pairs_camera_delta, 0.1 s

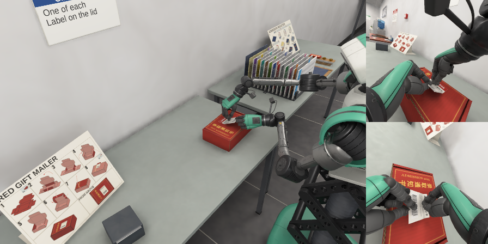R 261 -23 1418, 10 80 59, -95 25 -18, 0, tips 15 47 122, 21 52 126, 6 47 124, -11 43 55, -22 42 50. L 297 -17 1385, -57 3 82, 82 -4 57, 0, tips 8 -43 124, 18 -45 124, 6 -43 67, -10 -40 59, -21 -40 54. Base. Camera 930, -6 -81 -59

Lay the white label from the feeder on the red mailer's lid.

R: position x=+12 y=-6 z=+8 rotation rx=-0.1 ry=+0.0 rz=-0.1 grip=+1 thumb thumb_x=+4 thumb_y=+24 thumb_z=-14 index index_x=-2 index_y=-18 index_z=-8 middle middle_x=-1 middle_y=-11 middle_z=-7 ring ring_x=+0 ring_y=+0 ring_z=+0 little little_x=+1 little_y=+0 little_z=+1 | L: position x=+0 y=+0 z=+1 rotation rx=-0.1 ry=+0.0 rz=+0.0 thumb thumb_x=+7 thumb_y=+0 thumb_z=+1 index index_x=-1 index_y=-5 index_z=+2 middle middle_x=+0 middle_y=-1 middle_z=-1 ring ring_x=+0 ring_y=-2 ring_z=-1 little little_x=+0 little_y=-1 little_z=-1 | base forward=+0 left=+0 turn_left=+0.0
